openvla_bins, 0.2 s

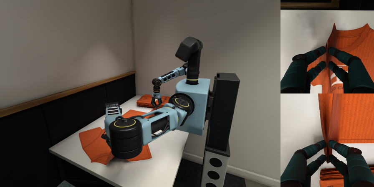R 149 115 1259, 3 95 30, -88 -11 45, 1, tips 18 -8 131, 19 9 132, -19 9 132, -19 -9 131. L -131 288 751, 3 95 30, -88 -12 45, 2, tips 18 8 130, 19 -9 131, -19 -9 131, -19 8 131. Base. Camera 606, -3 -95 -31

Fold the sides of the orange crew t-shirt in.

116 111 130 128 128 128 0 128 128 128 128 128 128 128 128 128 128 128 128 115 111 129 128 128 128 0 128 128 128 128 128 128 128 128 128 128 128 128 128 128 128
